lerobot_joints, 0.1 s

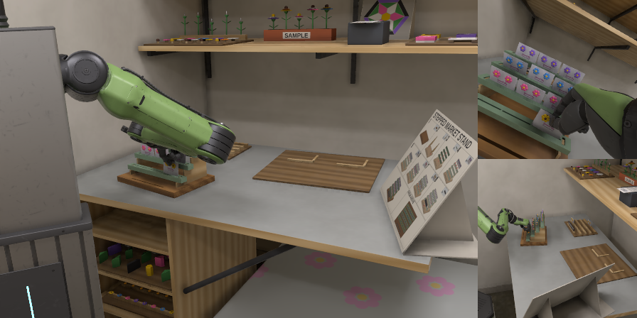R joints -20 57 130 -87 96, 403 -423 94, 29 -12 -95, 46 -85 25, 0, tips 21 45 123, 21 57 126, 6 34 78, -10 33 67. Torso joints 669. Base. Camera -1046 -102 559, 89 -34 -30, -37 -93 -3
{"j1.pos": -20.0, "j2.pos": 56.9, "j3.pos": 130.5, "j4.pos": -86.9, "j5.pos": 96.3, "grip.pos": 0, "thumb_x.pos": 21.5, "thumb_y.pos": 45.3, "thumb_z.pos": 122.9, "index_x.pos": 21.1, "index_y.pos": 56.9, "index_z.pos": 125.6, "middle_x.pos": 5.6, "middle_y.pos": 33.7, "middle_z.pos": 78.2, "ring_x.pos": -9.7, "ring_y.pos": 32.9, "ring_z.pos": 66.8, "t1.pos": 669.3, "forward.pos": 0.0, "left.pos": 0.0, "turn_left.pos": 0.0}

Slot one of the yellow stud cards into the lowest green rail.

{"j1.pos": -20.2, "j2.pos": 56.5, "j3.pos": 130.1, "j4.pos": -86.4, "j5.pos": 96.1, "grip.pos": 0, "thumb_x.pos": 21.9, "thumb_y.pos": 50.3, "thumb_z.pos": 121.0, "index_x.pos": 20.6, "index_y.pos": 50.7, "index_z.pos": 123.5, "middle_x.pos": 5.6, "middle_y.pos": 33.7, "middle_z.pos": 78.2, "ring_x.pos": -9.8, "ring_y.pos": 33.1, "ring_z.pos": 66.5, "t1.pos": 682.8, "forward.pos": 0.0, "left.pos": 0.0, "turn_left.pos": 0.0}
